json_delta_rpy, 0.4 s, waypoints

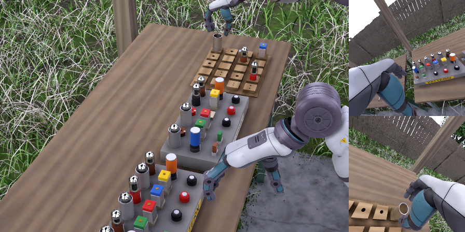R 763 -638 99, 1 0 -100, 78 -63 1, 55, tips 21 20 153, 34 95 154, 9 96 154. L 799 496 309, 0 0 -100, -100 0 0, 119, tips 22 14 152, 30 -130 154, 6 -130 154. Base. Camera 935 1224 1062, 1 -79 -61, -100 0 -2

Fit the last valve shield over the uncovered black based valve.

{"right": {"position": {"x": -0.6, "y": -2.8, "z": -6.0}, "rotation": {"roll": -0.1, "pitch": -0.1, "yaw": -0.1}, "grip": 0.47, "thumb": {"thumb_x": 0.1, "thumb_y": -0.2, "thumb_z": 0.0}, "index": {"index_x": 0.2, "index_y": -0.3, "index_z": -0.2}, "middle": {"middle_x": 0.0, "middle_y": -0.2, "middle_z": 0.0}}, "left": {"position": {"x": 0.0, "y": 0.3, "z": -0.6}}, "base": {"forward": 0.0, "left": -0.1, "turn_left": 0.0}}
